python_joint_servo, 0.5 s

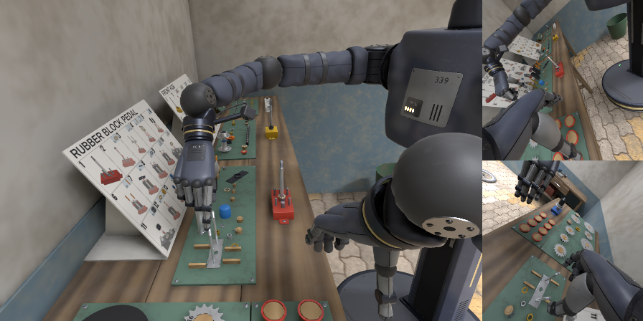R joints 91 16 -92 61 110 -56 -31, 647 13 123, 0 0 -100, 33 94 0, 52, tips 15 1 124, 15 92 126, 6 43 74, -10 40 66, -22 39 60. L joints 52 48 -29 92 99 -102 -59, 496 265 140, 1 0 -100, 11 99 0, 96, tips 15 12 123, 21 -106 124, 4 -106 125, -13 -107 122, -28 -104 102. Torso joints 641. Base. Camera 708 494 447, -24 -87 -42, -95 30 -7
right.servo_j([1.585, 0.279, -1.612, 1.067, 1.918, -0.971, -0.548])
right.gripper.move(0.052)
right.move_thumb(0.015, 0.001, 0.124)
right.move_index(0.015, 0.092, 0.126)
right.move_middle(0.006, 0.043, 0.074)
right.move_ring(-0.010, 0.040, 0.066)
right.move_little(-0.022, 0.039, 0.060)
left.servo_j([0.909, 0.837, -0.514, 1.612, 1.729, -1.787, -1.034])
left.gripper.move(0.096)
left.move_thumb(0.015, 0.012, 0.123)
left.move_index(0.021, -0.106, 0.124)
left.move_middle(0.004, -0.106, 0.125)
left.move_ring(-0.013, -0.107, 0.122)
left.move_little(-0.028, -0.104, 0.102)
torso.move(0.641)
base.move(0.000, 0.000, 0.000)

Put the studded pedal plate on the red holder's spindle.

right.servo_j([1.565, 0.275, -1.616, 1.065, 1.905, -0.956, -0.552])
right.move_index(0.015, 0.092, 0.125)
right.move_ring(-0.010, 0.040, 0.065)
right.move_little(-0.021, 0.039, 0.059)
left.servo_j([0.910, 0.837, -0.515, 1.611, 1.729, -1.787, -1.034])
